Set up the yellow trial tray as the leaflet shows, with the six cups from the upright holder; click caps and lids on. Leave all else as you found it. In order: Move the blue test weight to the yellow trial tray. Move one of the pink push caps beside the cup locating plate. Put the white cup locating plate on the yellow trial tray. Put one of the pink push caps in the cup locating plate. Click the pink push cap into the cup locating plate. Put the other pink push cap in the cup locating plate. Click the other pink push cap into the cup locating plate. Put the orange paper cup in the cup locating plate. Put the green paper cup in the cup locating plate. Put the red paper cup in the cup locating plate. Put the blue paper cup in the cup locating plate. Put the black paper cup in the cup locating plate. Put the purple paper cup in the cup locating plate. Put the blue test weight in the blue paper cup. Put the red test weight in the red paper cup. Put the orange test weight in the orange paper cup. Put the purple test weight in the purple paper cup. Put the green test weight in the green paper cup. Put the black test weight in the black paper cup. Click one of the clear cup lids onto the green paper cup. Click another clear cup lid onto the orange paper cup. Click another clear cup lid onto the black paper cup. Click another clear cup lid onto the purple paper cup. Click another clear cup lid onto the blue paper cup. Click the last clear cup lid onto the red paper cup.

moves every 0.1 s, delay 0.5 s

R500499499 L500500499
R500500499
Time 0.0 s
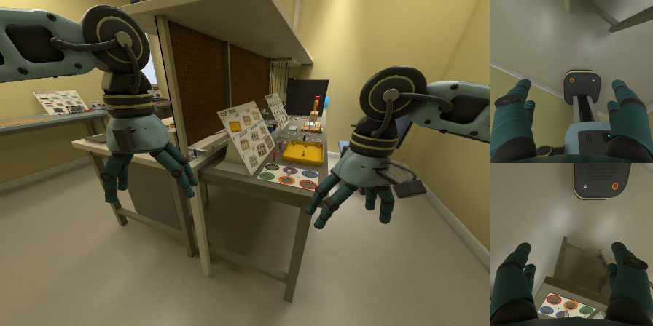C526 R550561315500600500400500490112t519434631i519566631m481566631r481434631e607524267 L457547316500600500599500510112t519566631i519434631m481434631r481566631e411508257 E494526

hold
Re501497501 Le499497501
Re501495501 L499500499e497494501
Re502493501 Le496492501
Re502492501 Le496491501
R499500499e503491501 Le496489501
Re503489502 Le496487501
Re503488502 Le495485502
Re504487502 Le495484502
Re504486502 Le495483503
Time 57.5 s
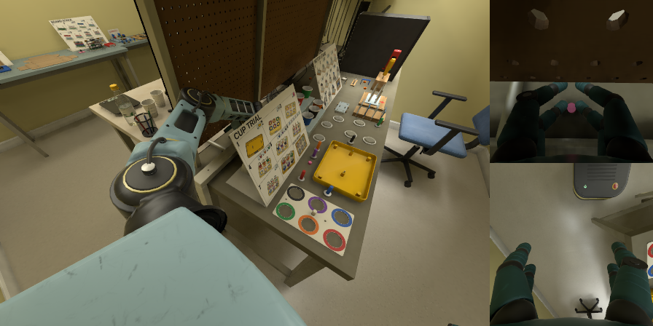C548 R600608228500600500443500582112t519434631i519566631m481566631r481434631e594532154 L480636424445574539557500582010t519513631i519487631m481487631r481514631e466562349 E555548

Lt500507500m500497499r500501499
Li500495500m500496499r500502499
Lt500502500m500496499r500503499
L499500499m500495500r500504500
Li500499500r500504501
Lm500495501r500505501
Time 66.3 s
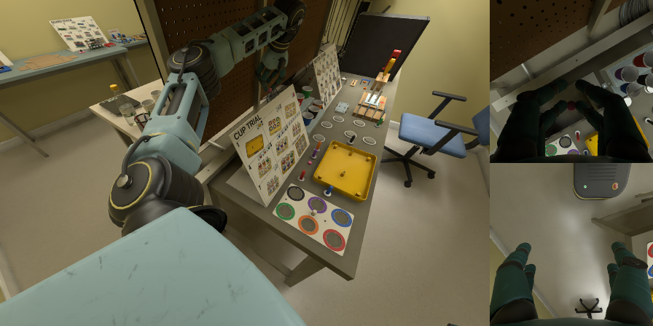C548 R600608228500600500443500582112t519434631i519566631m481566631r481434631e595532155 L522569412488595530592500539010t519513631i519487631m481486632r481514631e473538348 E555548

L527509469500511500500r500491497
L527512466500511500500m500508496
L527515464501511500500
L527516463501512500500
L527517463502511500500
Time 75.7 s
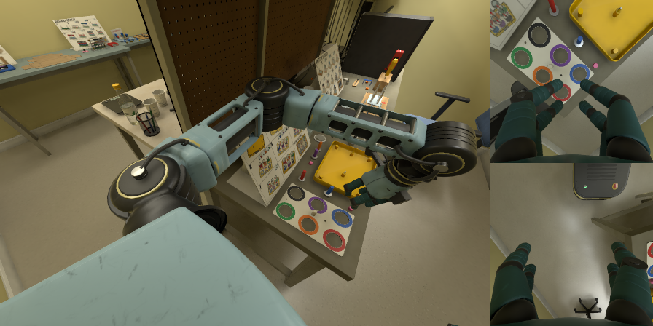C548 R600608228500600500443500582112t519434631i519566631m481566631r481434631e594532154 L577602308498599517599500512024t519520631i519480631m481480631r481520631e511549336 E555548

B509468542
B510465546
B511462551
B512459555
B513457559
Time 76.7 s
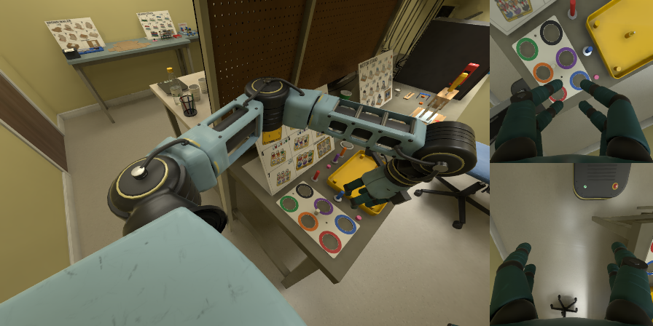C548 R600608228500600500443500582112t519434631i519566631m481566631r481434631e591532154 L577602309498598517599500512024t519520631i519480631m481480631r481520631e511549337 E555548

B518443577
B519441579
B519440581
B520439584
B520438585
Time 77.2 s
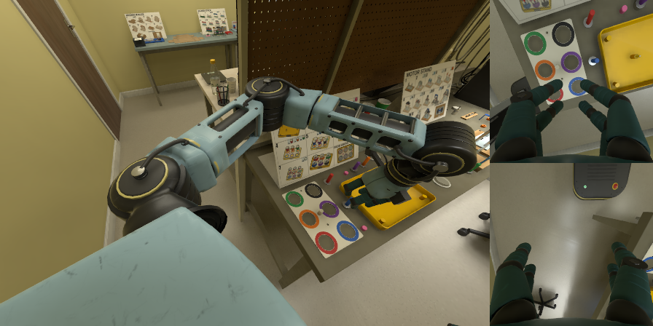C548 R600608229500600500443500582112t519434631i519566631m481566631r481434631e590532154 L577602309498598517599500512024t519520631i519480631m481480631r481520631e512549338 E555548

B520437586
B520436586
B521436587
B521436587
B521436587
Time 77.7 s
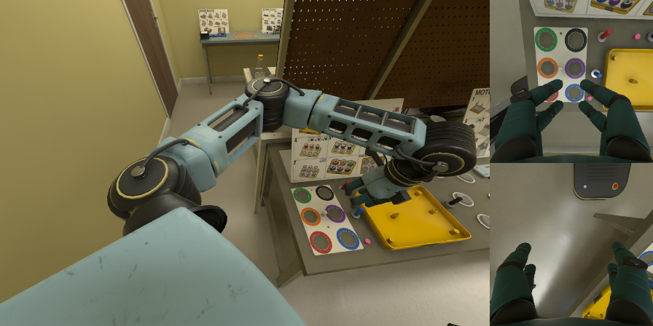C548 R600608229500600500443500582112t519434631i519566631m481566631r481434631e590532154 L577602309498598517599500512024t519520631i519480631m481480631r481520631e512549338 E555548

B520436586
B520437586
B520437585
B520438584
B519439582
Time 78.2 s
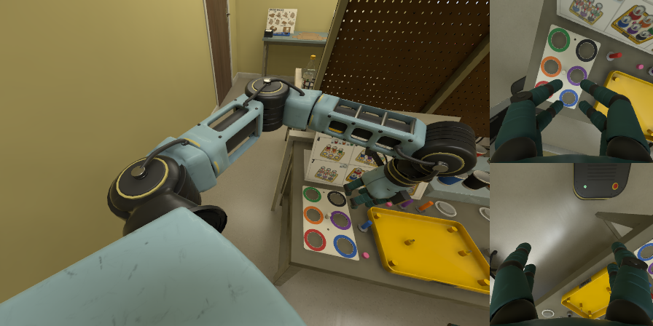C548 R600608229500600500443500582112t519434631i519566631m481566631r481434631e589532154 L577602309498598517599500512024t519520631i519480631m481480631r481520631e512549338 E555548

B519441580
B518442578
B518444576
B517446573
B516448570
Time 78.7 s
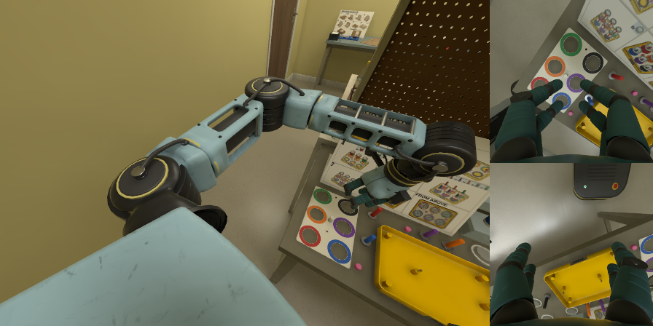C548 R600608229500600500443500582112t519434631i519566631m481566631r481434631e590532154 L577602309498598517599500512024t519520631i519480631m481480631r481520631e511549338 E555548

B515450567
B514453564
B513456560
B512458557
B512461553
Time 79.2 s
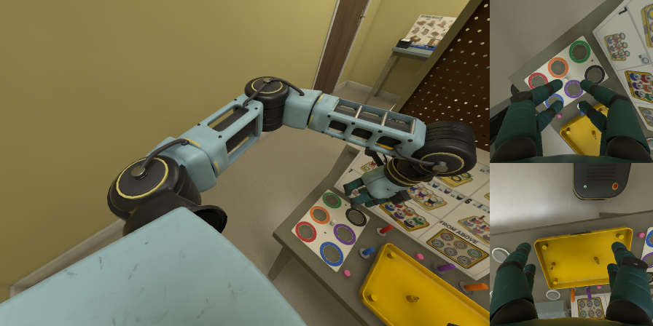C548 R600608229500600500443500582112t519434631i519566631m481566631r481434631e594532155 L577602309498598517599500512024t519520631i519480631m481480631r481520631e510549336 E555548

B511464548
B509467543
B508471539
B507474535
B506478531
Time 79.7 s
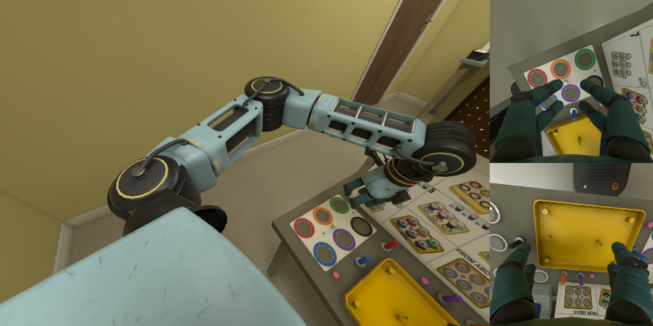C548 R600608229500600500443500582112t519434631i519566631m481566631r481434631e591532154 L577602309498598517599500512024t519520631i519480631m481480631r481520631e511549337 E555548

B505481526
B504485520
B503488515
B502492510
B501496505
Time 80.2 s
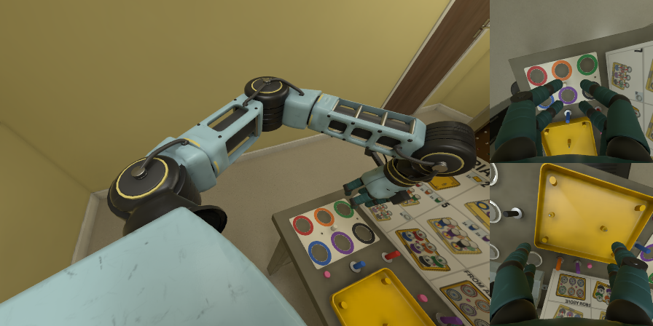C548 R600608229500600500443500582112t519434631i519566631m481566631r481434631e592532155 L576602309498598517599500512024t519520631i519480631m481480631r481520631e510549337 E555548

hold
hold
E498500
E483501
E456503
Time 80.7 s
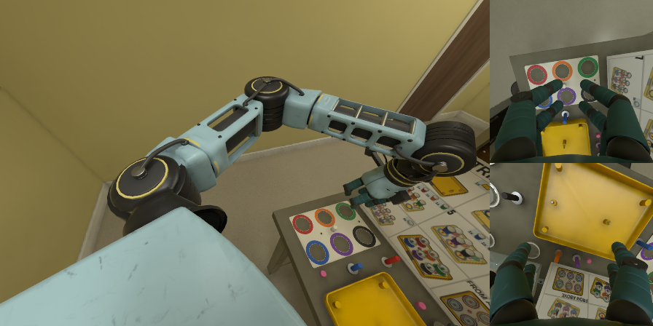C548 R600608229500600500443500582112t519434631i519566631m481566631r481434631e594532155 L576602309498598517599500512024t519520631i519480631m481480631r481520631e510549336 E555548

E423504
E392506
E368507
E353508
E349508
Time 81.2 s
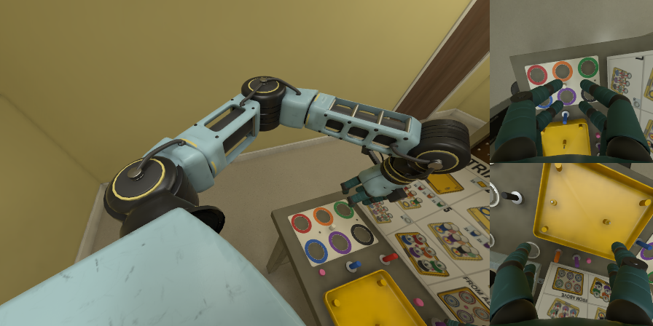C548 R600608232500600500440500580112t519434631i519566631m481566631r481434631e597532158 L574602311498598517599500516024t519520631i519480631m481480631r481520631e507549336 E553548

E356508
E373507
E400506
E434504
hold
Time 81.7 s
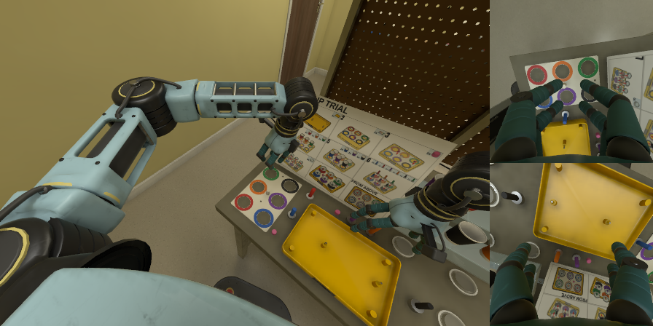C550 R580607291500600500404500530112t519434631i519566631m481566631r481434631e621532230 L512602340488598512571500571024t519520631i519480631m481480631r481520631e443548321 E517550

hold
hold
hold
hold
hold
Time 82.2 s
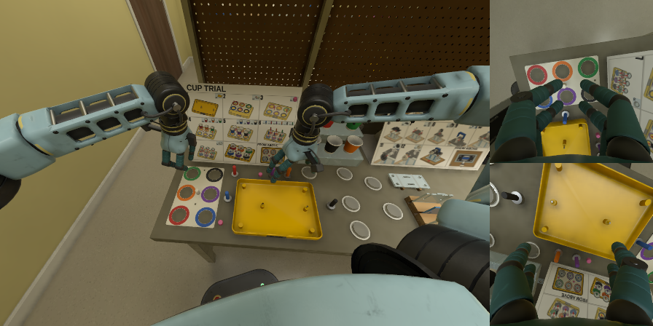C552 R533606326500600500404500472112t519434631i519566631m481566631r481434631e601531297 L450601329483598504520500598024t519520631i519480631m481480631r481520631e403548275 E484552

hold
B497502494
B488506480
B480511464
B477513459
B481511467
B490505484
hold
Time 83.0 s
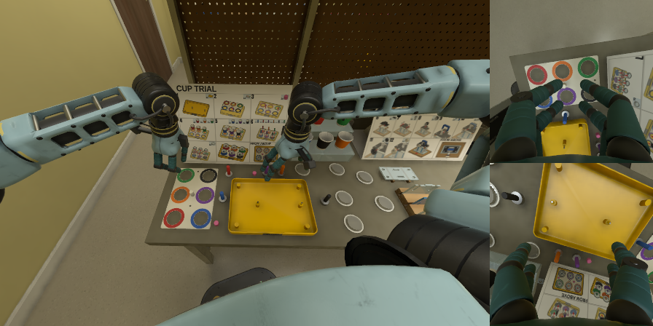C552 R531607327500600500405500469112t519434631i519566631m481566631r481434631e599531300 L447601328483598503517500598024t519520631i519480631m481480631r481520631e402548272 E482552

hold
hold
hold
hold
hold
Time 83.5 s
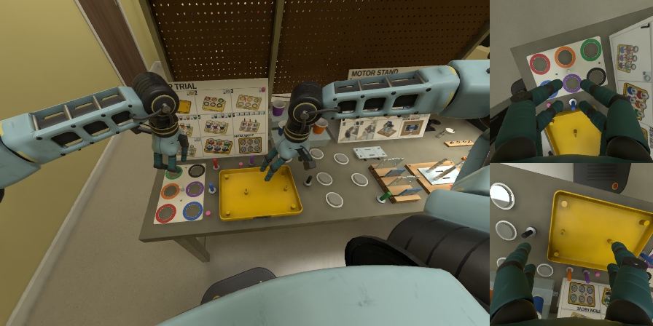C552 R530606328500600500405500469112t519434631i519566631m481566631r481434631e599531303 L447600329483598504517499598024t519520631i519480631m481480631r481520631e401548275 E482552

hold
hold
hold
hold
R487500497501496500500t500506500i500494500m500494500r500506500e489501510 L489499492500498500500
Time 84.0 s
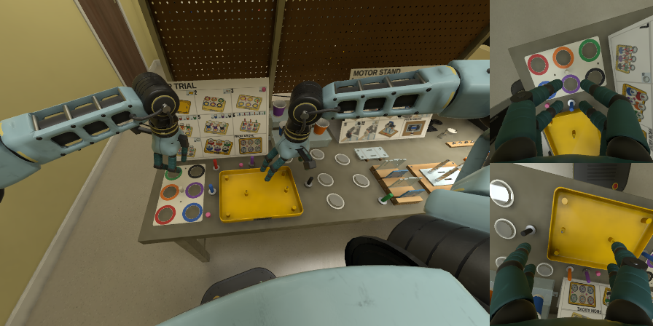C552 R531606327500600500405500469112t519434631i519566631m481566631r481434631e599531300 L447601328483598503517500598024t519520631i519480631m481480631r481520631e401548273 E482552

R472502498501490500500t500512500i500488500m500488500r500512500e479503520 L477500486500496499500
R454505497502482501500t500512500e466502528 L462500478500494498500
R442506497503476502500t500511500i500489500m500489500r500511500 L453501472500491497500
R435506495503469503500t500511500i500489500m500489500r500511500 L448500468499488497500
R434505495504465503500t500511500i500489500m500489500r500511500 L446500467499486497500
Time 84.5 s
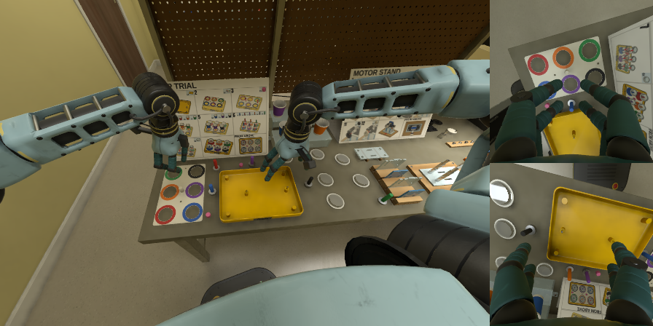C552 R531606327500600500405500469112t519434631i519566631m481566631r481434631e599531300 L447601328483598503517500598024t519520631i519480631m481480631r481520631e402548273 E482552

R434506495504461504500t500511500i500490500m500490500r500511500 L446500467499485496500
R435506496503459505500t500511500i500490500m500490500r500511500 L447500467499485496500
R435506496503457506500t500511500i500489500m500489500r500511500 L447500467500484496500
R435506497502456507500t500512500i500489500m500489500r500511500 L447500467500484496500
R435506497502456507500t500512500i500489500m500489500r500511500 L447500467500483496500
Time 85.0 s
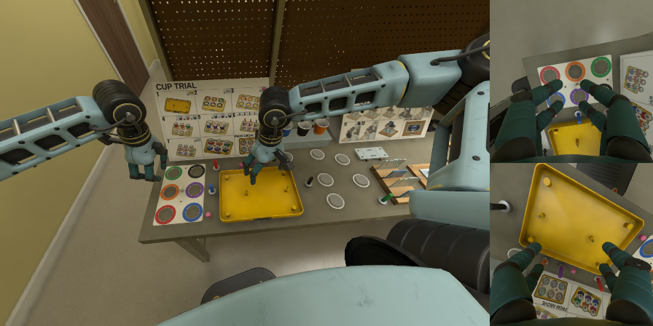C552 R512609326499600502417501444083t519451631i519551632m481551632r481449632e584530311 L432601319486599502507499600024t519520631i519480631m481480631r481520631e389549261 E482552

R436506497501457507500t500506499i500488499m500488499r500512499 L447500467500484496500
R436506497501459507500t500506499i500494499m500494499r500506499e449519501 L447500468500484497500
R436507498500462507500t500503500i500494500m500494500r500506500 L448500468501485497500
R436507498500466506500t500503499i500495499m500495499r500505499 L448500468501487497500
R438506498500470505500t500510497i500483495m500483495r500517495 L450500469501489498500
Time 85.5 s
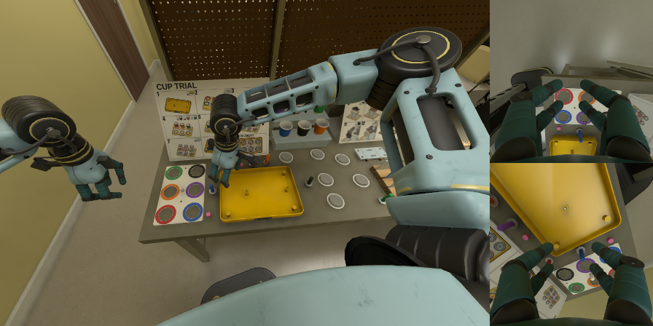C552 R483611325491600503465500406050t519469632i519535632m481535632r481465632e561533319 L408601305492600500483499599024t519520631i519480631m481480631r481520631e377551238 E482552

R448505498500477504500t500504500i500494499m500494499r500506499 L459500474500492499500
R461503498500484504500t500498501i500502501m500502501r500498501 L470499480500494500500
R478502499501492503500 L484499489
hold
hold
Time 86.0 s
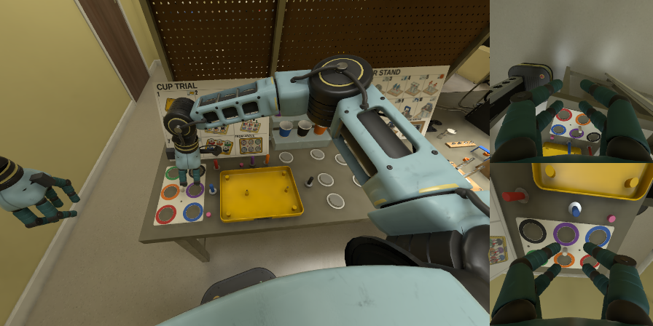C552 R454615324484598494525498403030t519478631i519524631m481524631r481477631e537543319 L385602291499600500461499592024t519520631i519480631m481480631r481520631e374552216 E482552

hold
R501499500r500499500
L501499499
hold
hold
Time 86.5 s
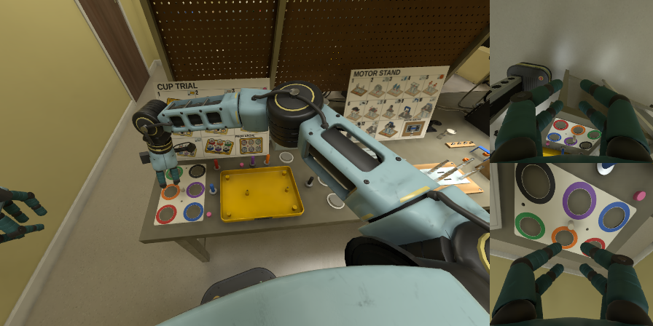C552 R438617324482598490547499412026t519479631i519521631m481521631r481479631e523550314 L372602284500600500453500588024t519520631i519480631m481480631r481520631e375552207 E482552

hold
hold
hold
R503498499 L503499500
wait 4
R502508499
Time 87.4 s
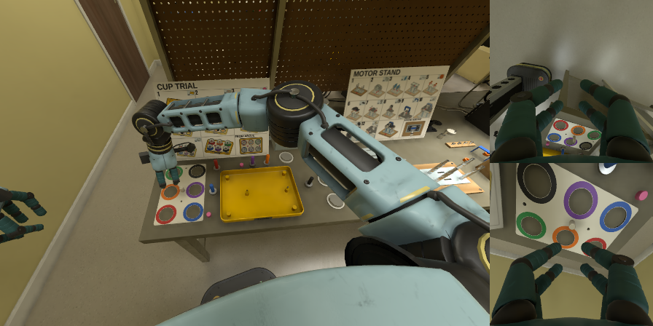C552 R438616324482598490547500412027t519478631i519522631m481522631r481478631e522549314 L372602284500600500453500588024t519520631i519480631m481480631r481520631e375552207 E482552

R502517498
R503525498500499500500
R504528499
R503529499
R502529499
R502526499
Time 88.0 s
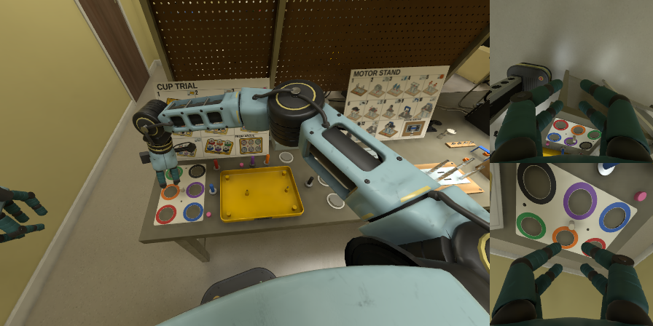C552 R438618324482598490547500412027t519478631i519522631m481522631r481478631e523550314 L372602284500600500453500588024t519520631i519480631m481480631r481520631e375552207 E482552

R502521499
R502513499
hold
hold
R501500499
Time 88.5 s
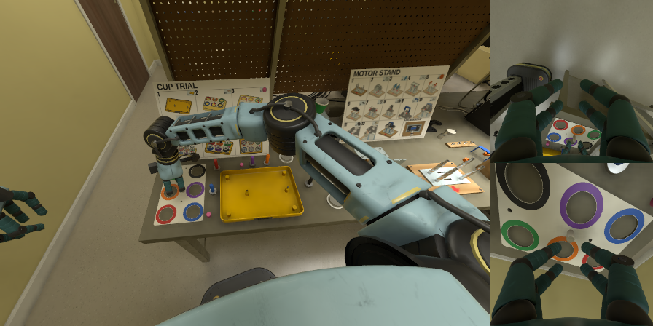C552 R439629323482598490548500412027t519478631i519522631m481522631r481478631e522556314 L372602284500600500453500588024t519520631i519480631m481480631r481520631e374552207 E482552

hold
Rt500504500i500495500m500495500r500505500
hold
Rt500504500
Rt500504500i500495500m500495500r500505500
Rt500504500i500495500m500495500r500505500
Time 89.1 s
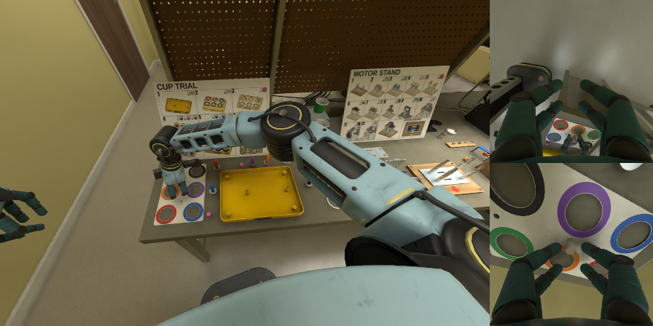C552 R439635323482598490547500412027t519478631i519522631m481522631r481478631e521559313 L372602284500600500453500588024t519520631i519480631m481480631r481520631e374552207 E482552

Rt500504500
Rt500499500i500495500m500495500r500505500
Rt500503499i500494498m500494498r500505498
Rt500511495i500483492m500484492r500516492
Rt500519491i500474485m500475485r500525485
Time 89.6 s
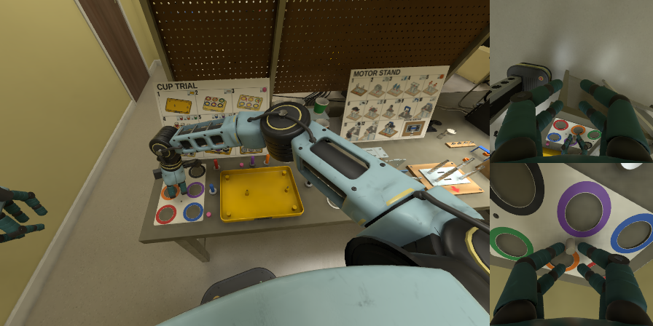C552 R439635323482598490547500412016t519484631i519516631m481516631r481484631e521559313 L372602284500600500453500588024t519520631i519480631m481480631r481520631e375552207 E482552

R502498499t500520490i500472483m500477485r500523485
R502493499i500472483m500479487r500522487
R502485499500501500500r500521487
R503470500500506500500
R505456501500512500500
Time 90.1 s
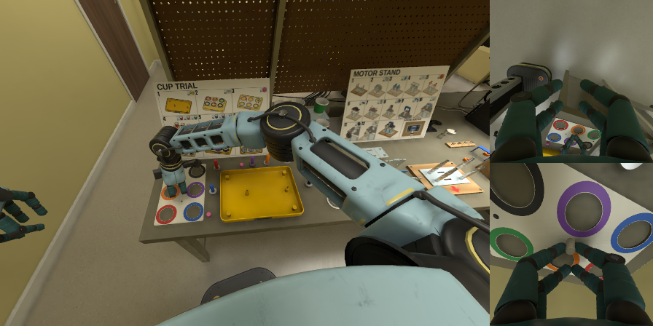C552 R439635323482598490547500412008t519487630i519511630m481506628r481494628e521559313 L372602284500600500453500588024t519520631i519480631m481480631r481520631e375552207 E482552

R513448504500519500500
R523448507500525500500
R537459513500529500500 L502499499500500500500
R547474517500532500500
R555490520499535500500
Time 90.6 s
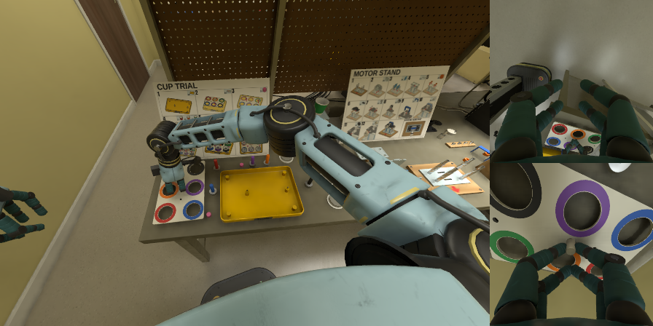C552 R439629323481598491544500410007t519487630i519511630m481505628r481495627e522556314 L372602284500600500453500588024t519520631i519480631m481480631r481520631e375552207 E482552

R559500519499536500500e548481505 L501499500
R560506515499537500500e547484502
R561508510499538499500
R562508503499538499500
R563508497499537499500
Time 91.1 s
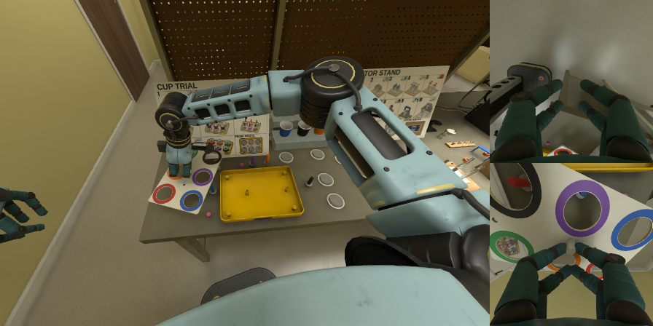C552 R452611329479598500504501400007t519488630i519511630m481505628r481495627e537542319 L373602284500600500453500588024t519520631i519480631m481480631r481520631e374552207 E482552

R563509491499535499500
R562509486499533499500
R560511483499530499500
R556512482499526499500e544512488
R545515486500520499500e538520490
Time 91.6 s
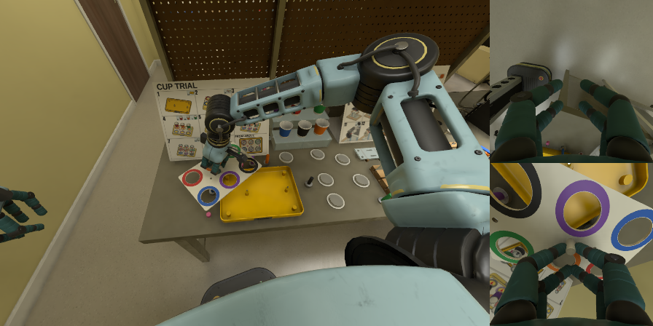C552 R478614334481598511450500414007t519488630i519511630m481505628r481495627e559535320 L372602284500600500453500588024t519520631i519480631m481480631r481520631e374552207 E482552

R532516490500514499500e526525494
R517512495
R507506497
hold
hold
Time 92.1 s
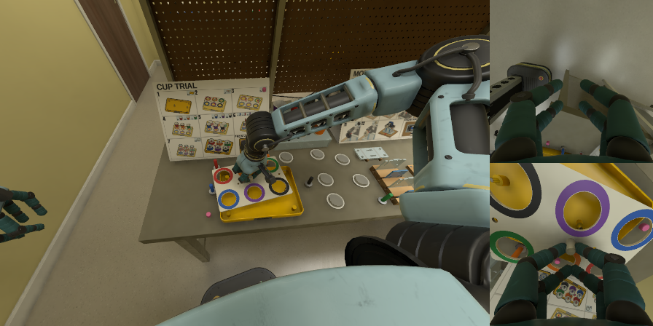C552 R504619328488598518417500445007t519488630i519511630m481505628r481495627e579534315 L372602284500600500453500588024t519520631i519480631m481480631r481520631e374552207 E482552

hold
hold
hold
L501499499
hold
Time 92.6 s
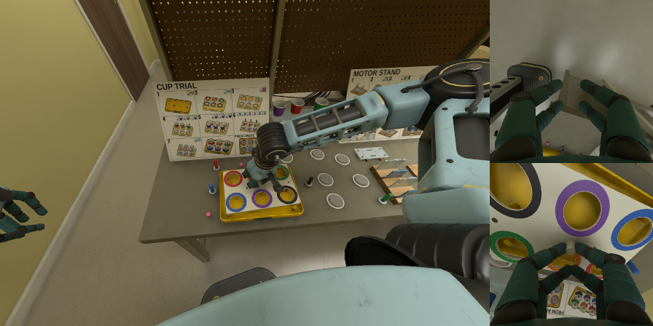C552 R510623327490598519412500453007t519488630i519511630m481505628r481495627e586540313 L372602284500600500453500588024t519520631i519480631m481480631r481520631e374552207 E482552

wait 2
R501502500499502501500
R502506501499504501500e501509501
R502508501499504502500e504512500
R502508500499504502500e503513500
R501506500
R501506500
R501507499
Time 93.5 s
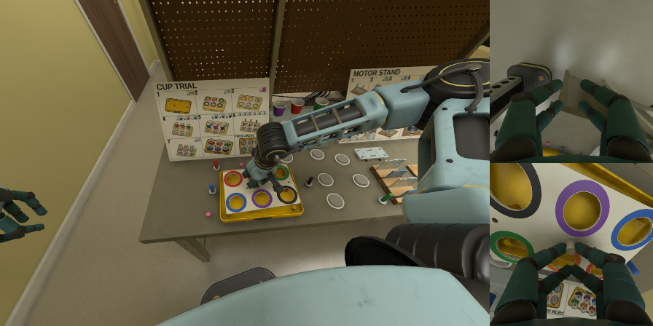C552 R510623327490598518412500453007t519488630i519511630m481505628r481495627e586540313 L372602284500600500453500588024t519520631i519480631m481480631r481520631e374552207 E482552

R501507499
R501509499
R501510499
R501510499
hold
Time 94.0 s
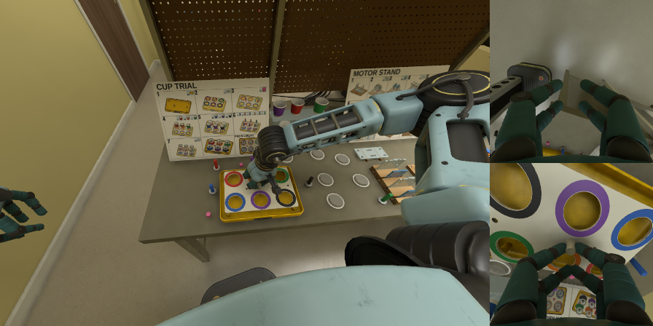C552 R510626327489598518410498457007t519488630i519511630m481505628r481495627e587545313 L372602284500600500453500588024t519520631i519480631m481480631r481520631e374552207 E482552

hold
R502509498501500500500
hold
hold
R502502498
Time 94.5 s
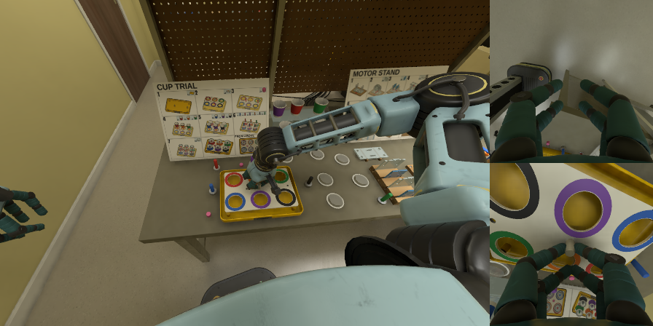C552 R510627328489598517410498457007t518487629i519510629m481505628r481495627e587545314 L372602284500600500453500588024t519520631i519480631m481480631r481520631e374552208 E482552

R502495498
R502490499
R501487499
R501488499
hold
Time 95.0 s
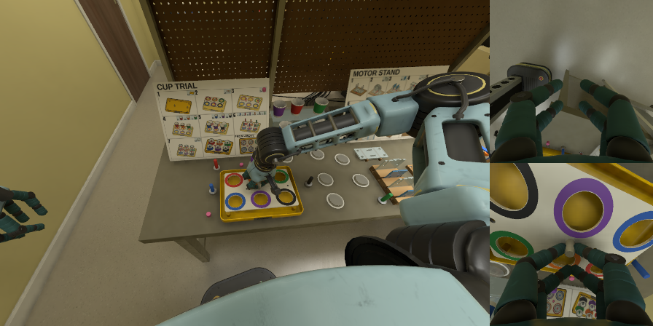C552 R510627328490598518410498457007t518487629i519510629m481505628r481495627e587545314 L372602284500600500453500588024t519520631i519480631m481480631r481520631e374552208 E482552

hold
hold
hold
hold
hold
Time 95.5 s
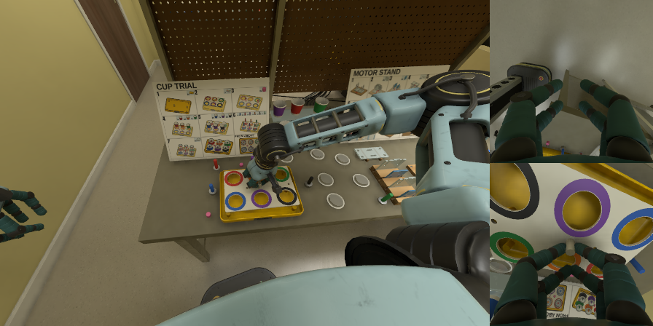C552 R510623327489598518410498457007t519487629i519511629m481505628r481495627e588544313 L372602284500600500453500588024t519520631i519480631m481480631r481520631e374552207 E482552

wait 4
R500500499
hold
hold
hold
R501504499502501500500
R501508498504501500500
R501510498
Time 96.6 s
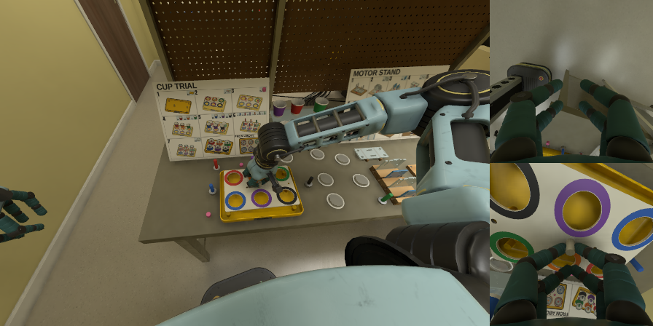C552 R510623327489598518410498457007t519487629i519511629m481505628r481495627e588544313 L372602284500600500453500588024t519520631i519480631m481480631r481520631e374552207 E482552

R501508498
R501507499e500508501
R501507499e503512500
R501509499e500511501
R502510499
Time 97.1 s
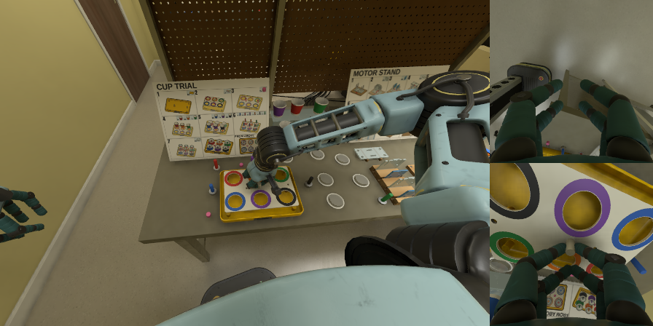C552 R510625327490597521409499458007t519487629i519511629m481505628r481495627e587545313 L372602284500600500453500588024t519520631i519480631m481480631r481520631e374552207 E482552

R502510499
R502510499
hold
hold
R502503499
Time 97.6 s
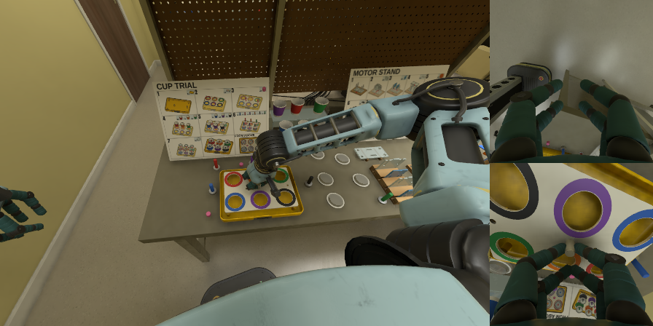C552 R510627328490597522409500458007t518487629i519510629m481505628r481495627e587547314 L372601284500600500453500588024t519520631i519480631m481480631r481520631e374553208 E482552

R502496499
R501487500
R501483499
R501488498
hold
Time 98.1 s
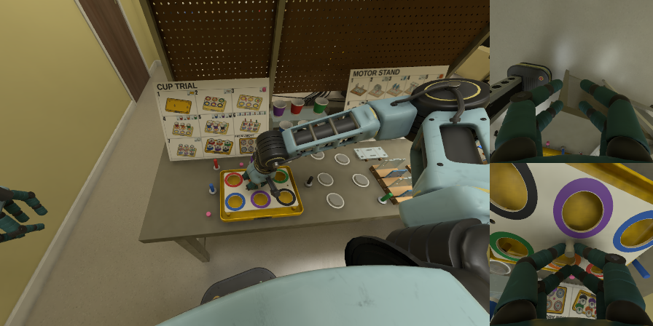C552 R510627328490597521409500458007t518487629i519510629m481505628r481495627e587548314 L372602284500600500453500588024t519520631i519480631m481480631r481520631e374552208 E482552

hold
R501499500
hold
hold
hold
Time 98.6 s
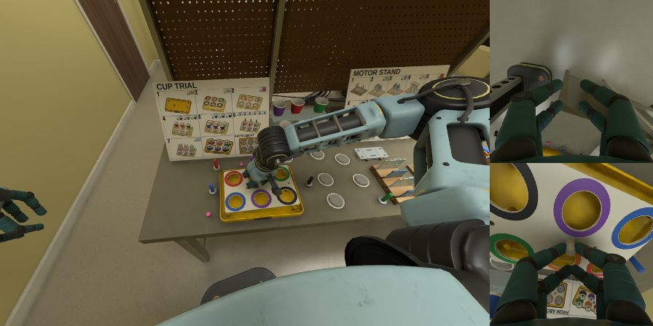C552 R510623327490597522409500458007t518487629i519511630m481505628r481495627e588547313 L372602284500600500453500588024t519520631i519480631m481480631r481520631e374552207 E482552

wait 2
R501504500501501502500
R501508500501502504500
R502510499501502504500
R502508499
R501507499
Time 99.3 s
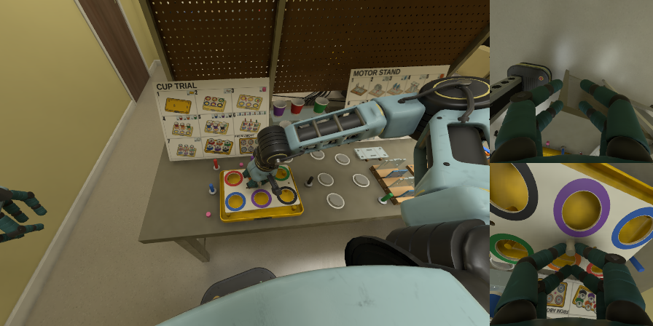C552 R510623327490597522409500458007t518487629i519511630m481505628r481495627e589546313 L372602284500600500453500588024t519520631i519480631m481480631r481520631e374552207 E482552

R501507499t500518492i500471483
R501509499
R501511499
Rt500519491i500473484
hold
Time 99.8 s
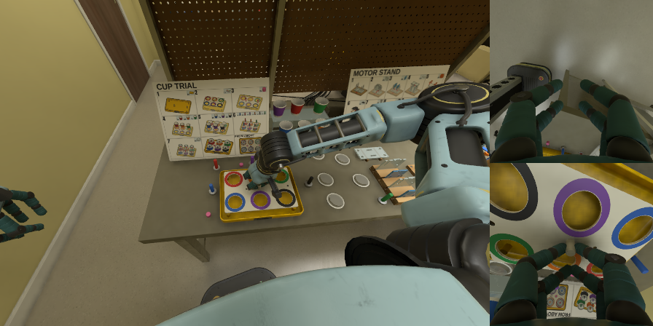C552 R510626327486596523408497460007t518487629i519511630m481505628r481495627e590548312 L372602284500600500453500588024t519520631i519480631m481480631r481520631e374552207 E482552

hold
hold
hold
R501502498
R501496498e499495500
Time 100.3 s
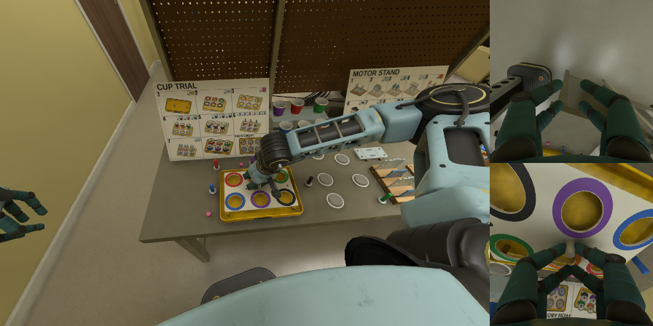C552 R510627328486596523408497460007t518487629i519510629m481505628r481495627e590549313 L372602284500600500453500588024t519520631i519480631m481480631r481520631e374552208 E482552

R501491498
R501487499
R501488499
hold
hold
